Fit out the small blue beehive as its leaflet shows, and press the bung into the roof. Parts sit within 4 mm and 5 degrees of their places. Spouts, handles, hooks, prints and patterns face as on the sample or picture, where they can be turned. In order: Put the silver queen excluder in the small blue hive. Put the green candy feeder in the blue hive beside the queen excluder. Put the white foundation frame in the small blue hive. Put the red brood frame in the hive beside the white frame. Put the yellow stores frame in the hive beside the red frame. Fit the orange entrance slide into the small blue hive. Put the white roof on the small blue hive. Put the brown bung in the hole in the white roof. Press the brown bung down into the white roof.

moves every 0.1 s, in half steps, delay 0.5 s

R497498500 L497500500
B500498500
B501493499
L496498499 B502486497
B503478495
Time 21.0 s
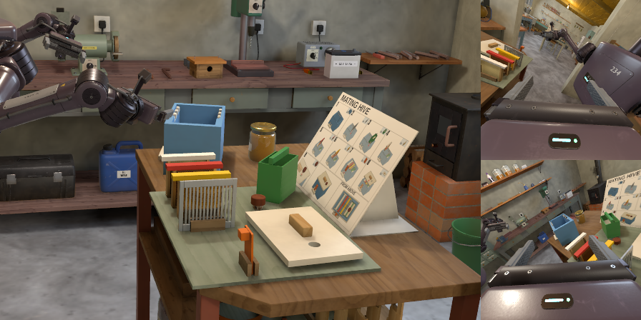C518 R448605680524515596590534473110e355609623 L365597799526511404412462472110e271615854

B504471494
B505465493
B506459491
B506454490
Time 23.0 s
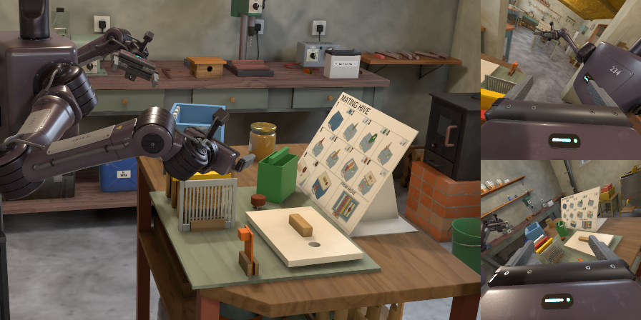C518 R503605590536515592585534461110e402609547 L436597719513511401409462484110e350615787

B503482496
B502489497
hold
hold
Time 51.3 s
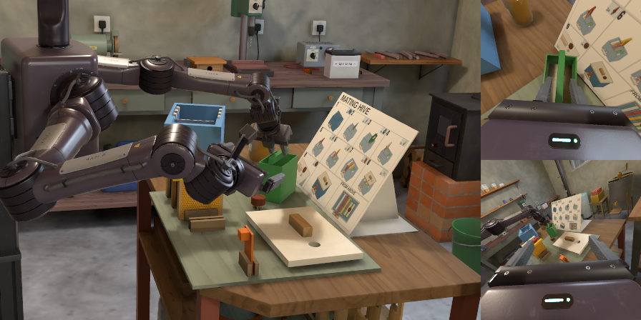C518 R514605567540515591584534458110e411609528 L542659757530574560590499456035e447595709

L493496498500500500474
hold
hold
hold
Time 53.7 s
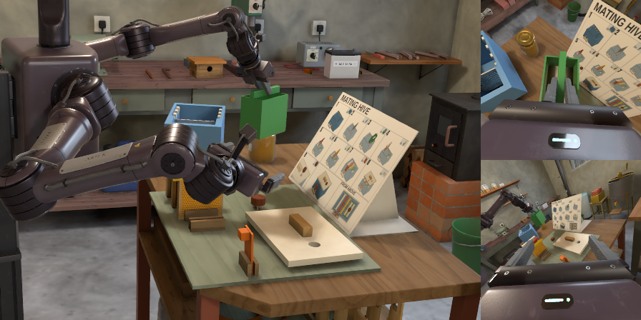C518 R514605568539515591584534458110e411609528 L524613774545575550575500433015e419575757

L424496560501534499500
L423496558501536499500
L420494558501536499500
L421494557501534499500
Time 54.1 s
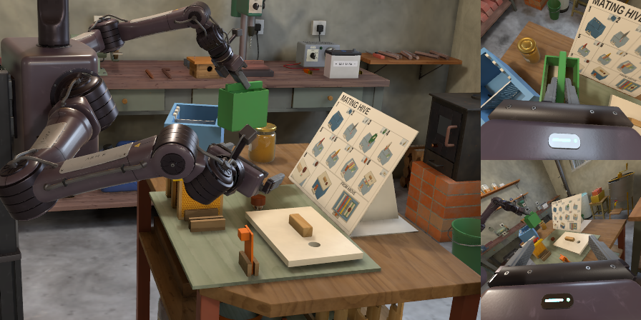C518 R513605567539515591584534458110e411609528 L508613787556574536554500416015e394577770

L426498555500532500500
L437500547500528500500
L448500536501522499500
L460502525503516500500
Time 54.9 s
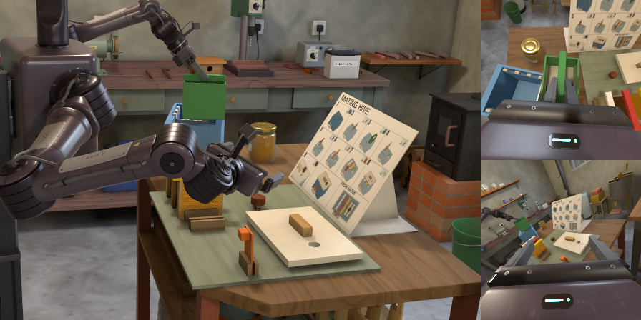C518 R513605568540515591584534458110e412609528 L477614811567574503506499400015e368582774

L496500499
hold
L496496499
hold
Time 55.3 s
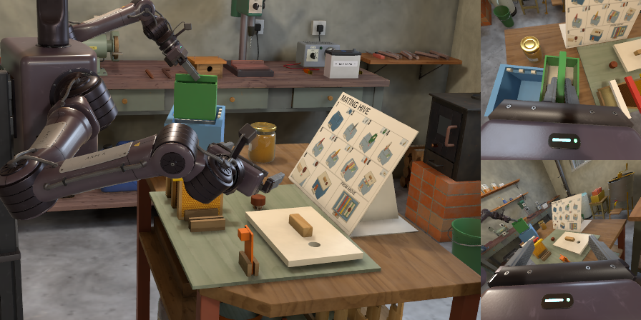C518 R513605568539515591584534458110e412609528 L472616815567574499499500400015e367582773

hold
hold
hold
hold
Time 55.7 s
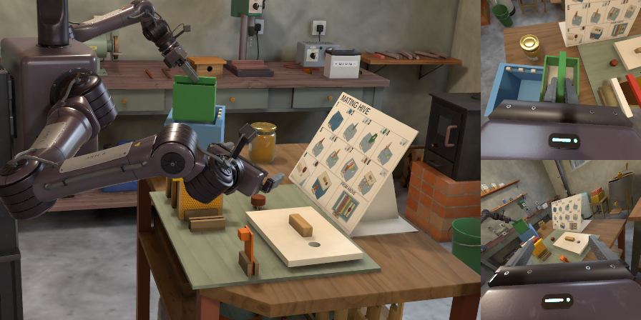C518 R513605568540515591584534458110e411609528 L471617816567574498498500400015e367582774

L500494494
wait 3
L499502496
L499512496
L497524497
L497534497
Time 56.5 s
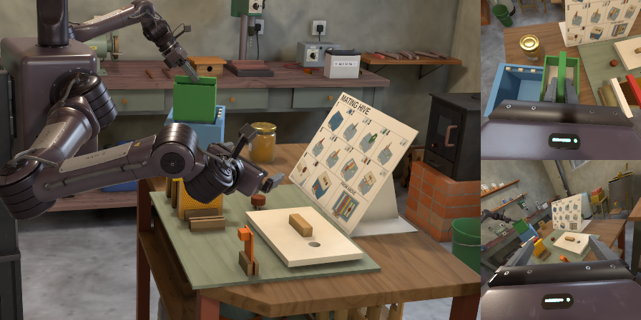C518 R513605568540515591584534458110e411609528 L471617815567574498498500400015e367582774

L497552497
L497566497
L496576499
L496576499
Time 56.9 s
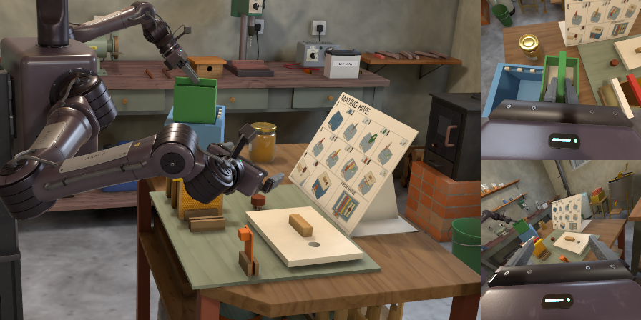C518 R513605568540515591584534458110e411609528 L472619815567574498498500400015e366584774

L496576499e500510500
L496574496
L496566496
L496554496
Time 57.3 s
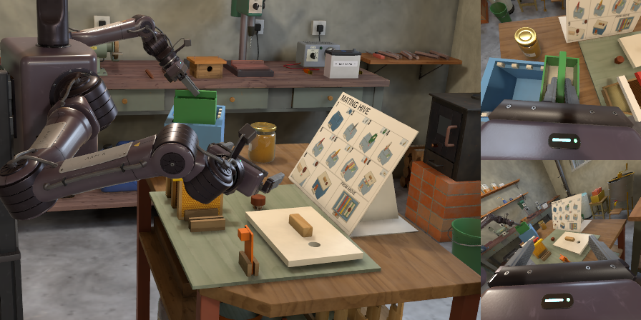C518 R513605568540515591584534458110e412609528 L472633815567574498498500400015e363588773

L497534497
L497522497501500501510
L499506499501500501506
L496498499
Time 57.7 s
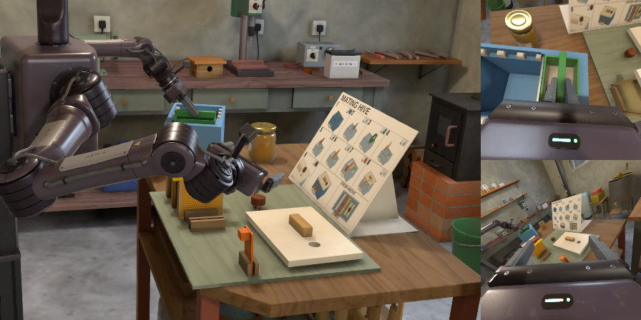C518 R513605568539515591584534458110e411608528 L472651815567574498498500400015e363591773

L496498499
hold
hold
hold
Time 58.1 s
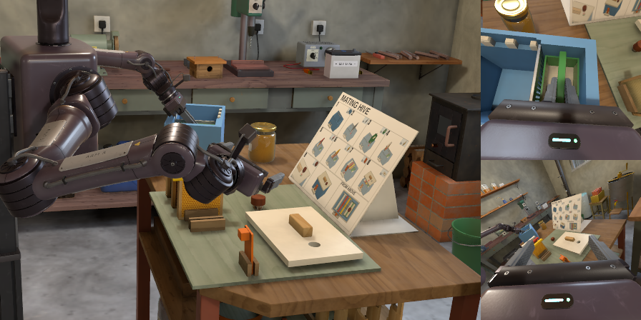C518 R513605568540515591584534458110e411608528 L472659815567575499498500400015e364592773

hold
hold
hold
hold
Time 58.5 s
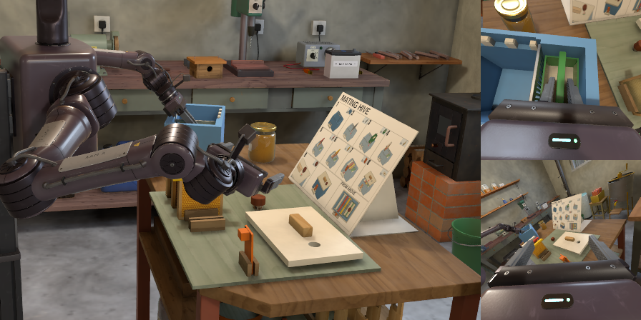C518 R513605567540515591584534458110e411608528 L472659815567575499498500400021e364592773

hold
hold
L499500501
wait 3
L493488498
L489474500
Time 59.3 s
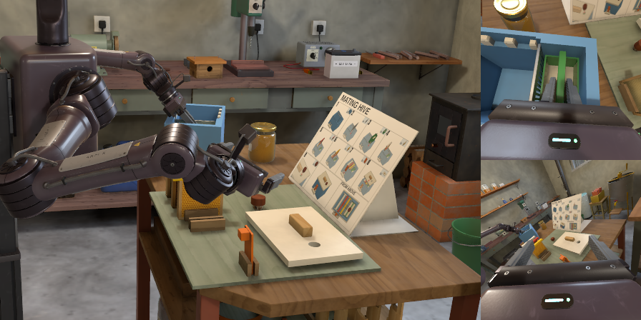C518 R513605568540515591584534458110e411608528 L472659815566575499498500400021e364592773

L483456500
L477442500
L472426500
L469416499
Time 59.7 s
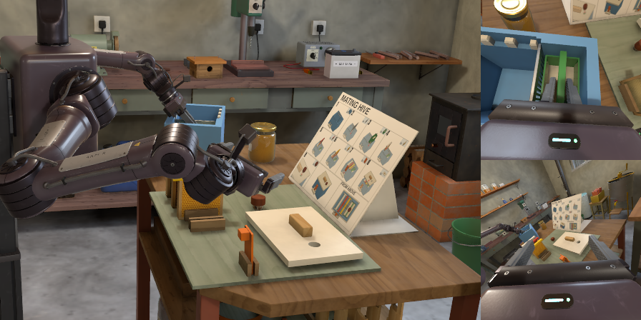C518 R513605568540515591584534458110e411608528 L472658815566575498498500400021e364592773

L467416501
L472426500499502499500
L480448500
L487468498500500500500
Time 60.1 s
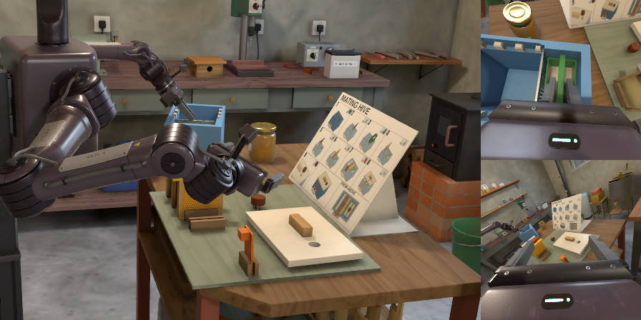C518 R513605568540515591584534458110e411608528 L467646815567575499498500400021e359589773

L493484498
L497494500
hold
hold
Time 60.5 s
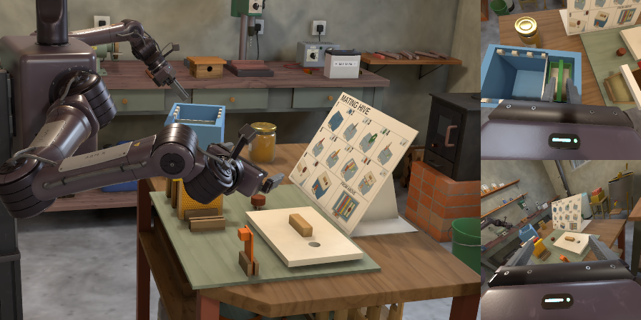C518 R513605567540515591584534458110e411608528 L462632815567574498497500400021e356587772

hold
B499507499
B496520498
B493534497
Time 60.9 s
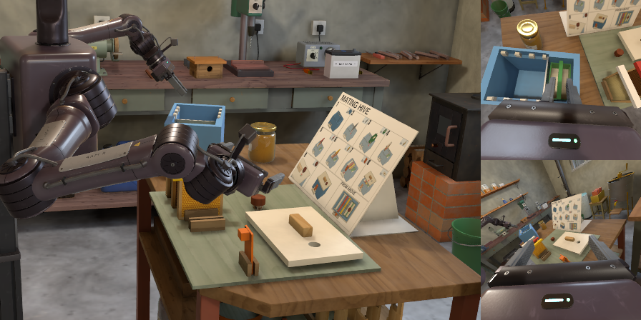C518 R513605568540515591584534458110e411608528 L461629816567574498497500400021e355586772

B491544496
B490551495
B490554495
B490553495
B491547496
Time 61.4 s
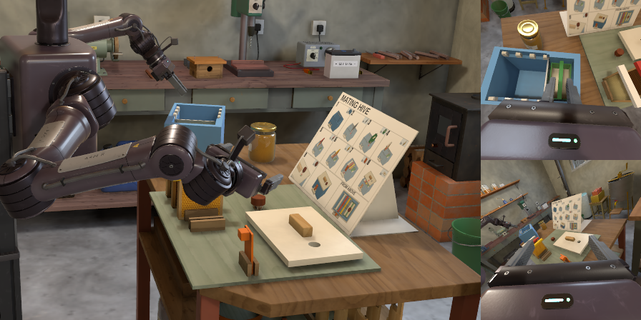C518 R511606570540514591584535458110e406608534 L460628818566575498497501400021e351586778

B493537496
B495525497
B498512499
hold
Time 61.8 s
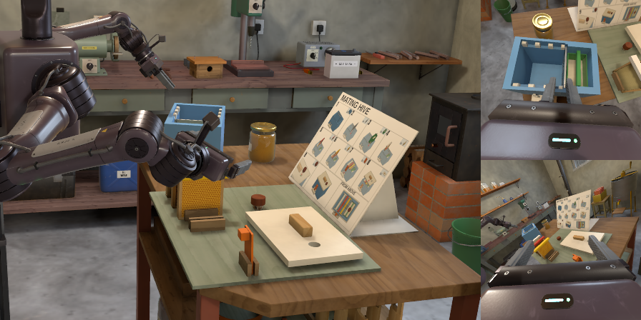C518 R496604586541515590583534456110e394608547 L447629835567574497496500400021e342586792

hold
hold
hold
hold
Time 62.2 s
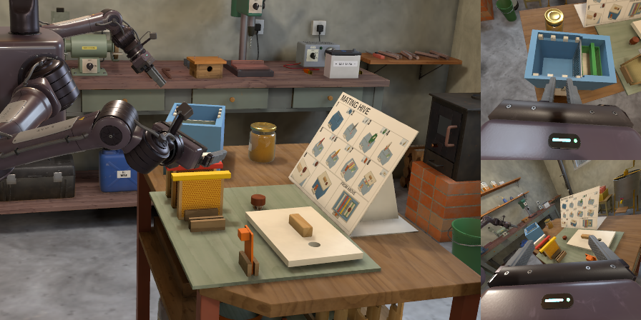C518 R484604600542515589583534455110e382608562 L439629849567574496494500400021e332586808

hold
hold
hold
hold
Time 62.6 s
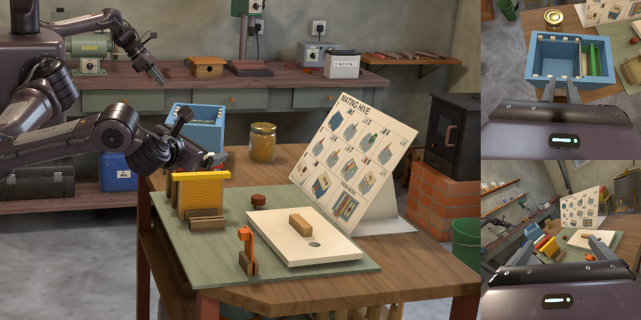C518 R486605598542515590583535456110e382608561 L440629847567574496494500400021e333586807

L499500487500500500531
L500502475500498500500
L502504456500496500500
L507506438500494500500
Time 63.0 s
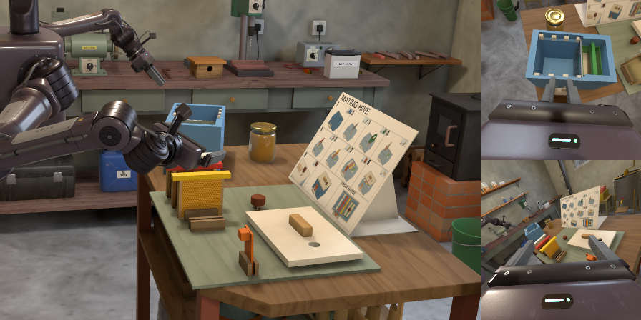C518 R485605599542515590583534455110e382608562 L439629848567574496495500400021e333586807

L510508418500492500500
L514510403500492500500
L513512398500490500500
L513512398500490500500
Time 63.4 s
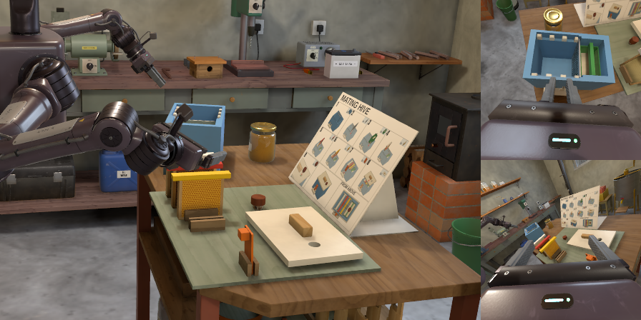C518 R485605599542515590583534456110e382608562 L440629844567574497496500400027e330586807

L513512398499492499500
L513512398499492499500
L512514400500492500500
L512512400500492500500
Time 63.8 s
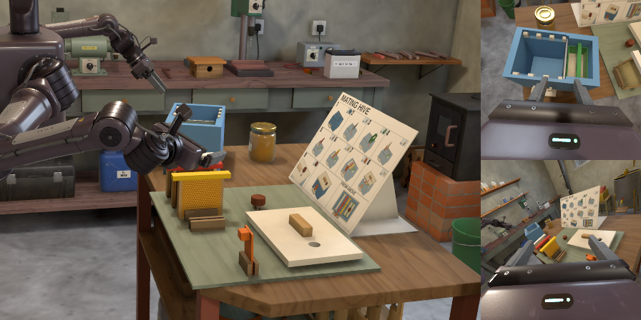C518 R485605599542515590583534456110e382608562 L443632826567575501502500400052e324587805

L512512400500490500500
L512512400500490500500e565502512
L513512401500492500500e578500514
L513512401500492500500
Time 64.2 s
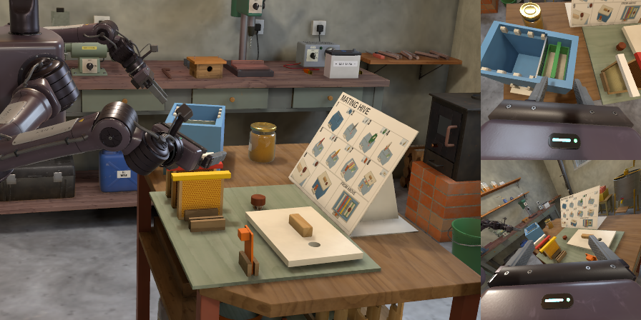C518 R485605599542515590583534456110e382608562 L446635803567574506509500400052e327587806

L513514401500490500500
L514514403500490500500
L519518407500492500500e633490477
L520522414500492500500e631468465
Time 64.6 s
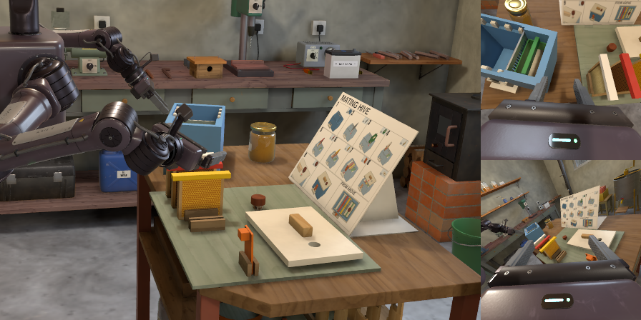C518 R485605598542515590583534456110e382608562 L449638781566574511516500401052e340588808

L521526430500492500500e612460458
Re503502500 L522530448499494499500e587460458
L520528469497496500500e557466467
L516522488499498501500e530480479
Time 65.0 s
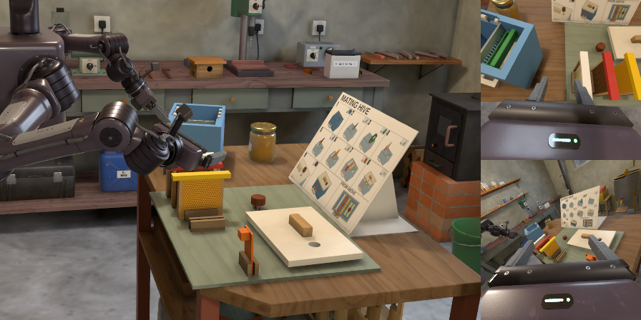C518 R485605598542515590583534455110e382608562 L453641759565574515523500403052e367588807

L511512495e519490488
L506510500
L504506501
L501504501
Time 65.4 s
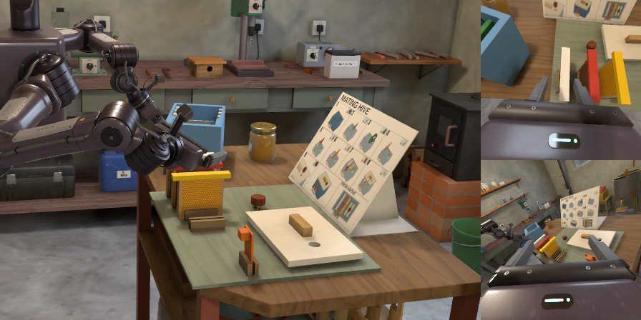C518 R485605598542515590583534455110e381607562 L458646746565574519527500404052e384581800

L500502500
L499500501
hold
hold
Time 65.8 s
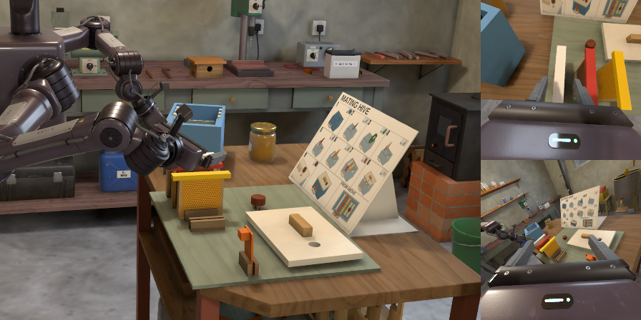C518 R485605598542515590583534456110e382608562 L461650744564574519528500404052e388579797

hold
hold
L496500501
hold
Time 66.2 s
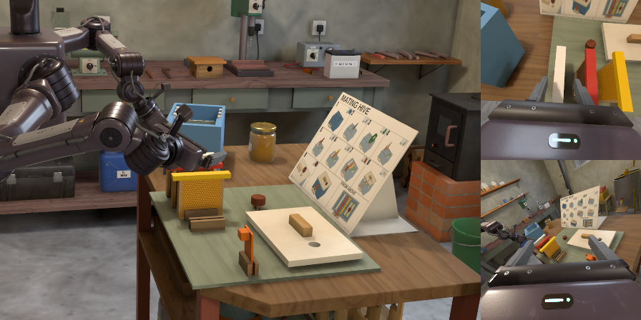C518 R485605598542515590583534456110e382608562 L462651744564574519528500404052e388579797

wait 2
L501504504
L507512507
L518524510
L525532512500500500487
L525532512
L522528509
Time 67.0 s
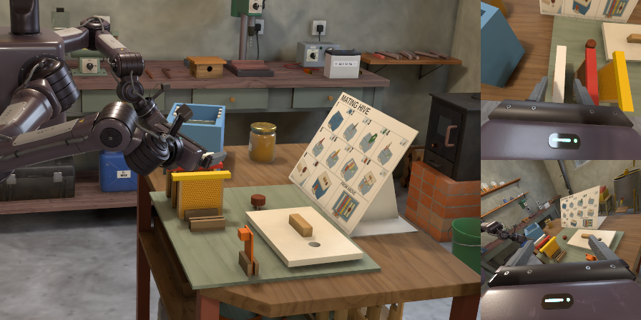C518 R485605598542515590583534456110e382608562 L462652744564574519528500404052e388580797

L517522506
L510516504
L504506504
hold
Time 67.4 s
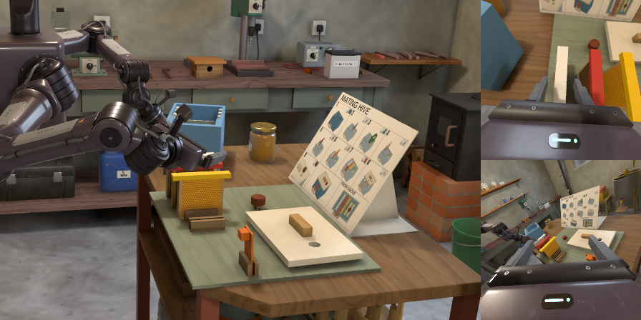C518 R485605598542515590583534456110e382608562 L468658747564575519528500404052e389583797

hold
L497498500499500499461
hold
hold
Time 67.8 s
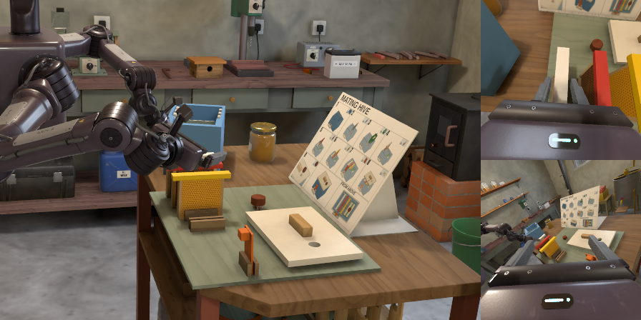C518 R485605598542515590583534456110e382608562 L471662748564575519528500404039e389586797

hold
L497498500
L497488500
L497474500
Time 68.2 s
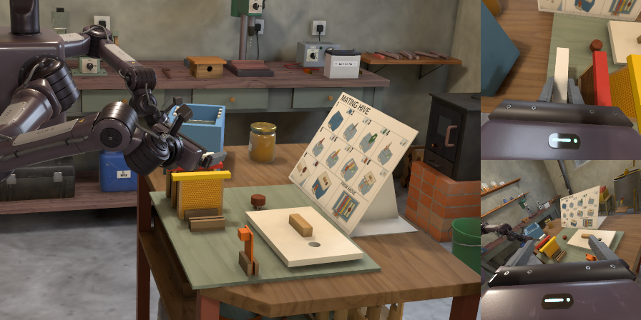C518 R485605598542515590583534456110e382608562 L471662748564574519528500404026e389586797

L496450501
L496428501
L497412500e504452493
L499404501e500442492
L498402507e489428491
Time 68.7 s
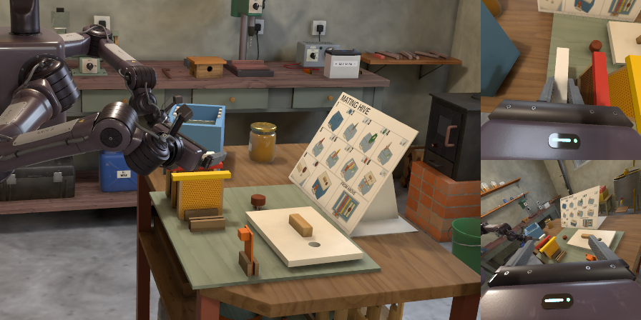C518 R485605598542515590583534456110e382608562 L471659747564574518528500404026e389585797

L497404517e476422493
L497406531501502499500e459432501
L498414547500504500500
L499428568500506500500
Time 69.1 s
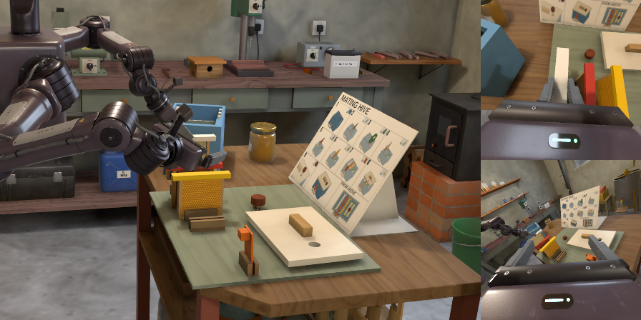C518 R485605598542515590583534456110e382608562 L471641747564574518528500404026e388575796

L500446586500506500500
L500466598500508500500
L500482603501508499500
L500492606500508497500
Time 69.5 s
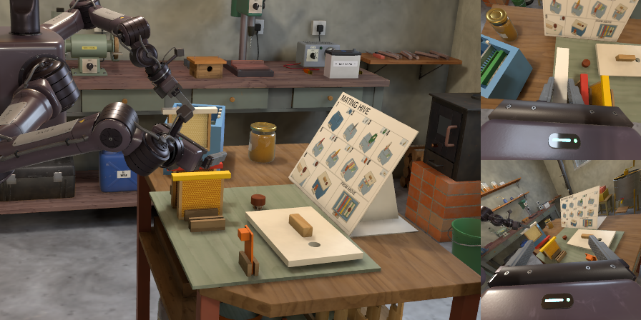C518 R485605598542515590583534456110e382608562 L471621753564574518527500404026e379561797

L498496607499508499500
L498498607500508500500
L498500607501508499500
L500500606501508499500
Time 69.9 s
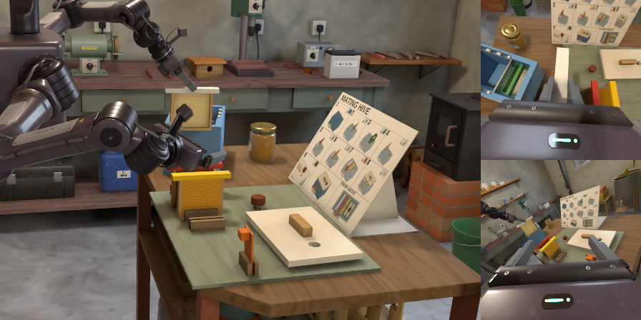C518 R485605599542515590583534456110e382608562 L471613774565575514521500402026e364565804

L500498606500508500500
L498498607500508500500
L497498606501508499500
L498498605501508499500e517492497
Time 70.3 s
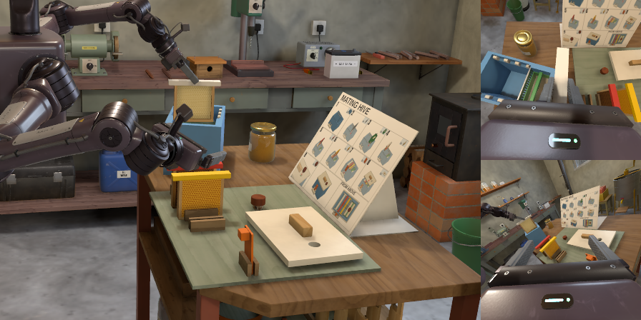C518 R485605598542515590583534456110e382608562 L472613798566574510515500401026e354571807

L500498606500508500500
L500496606500508500500
L500500603501508499500
L498502593501506499500
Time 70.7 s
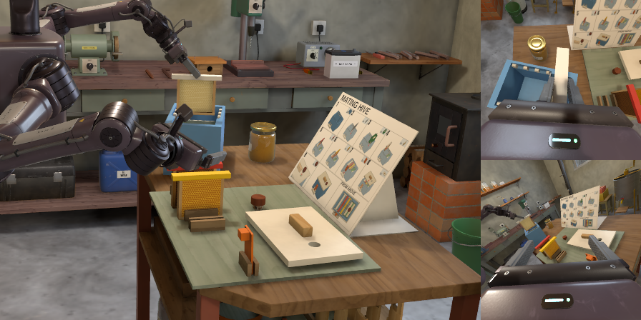C518 R485605598542515590583534456110e382608562 L472613821567574505508500400026e353573808

L497504581500504500500
L498504561501504501500
L496504542503502500500
L497504525501500499500e534502486
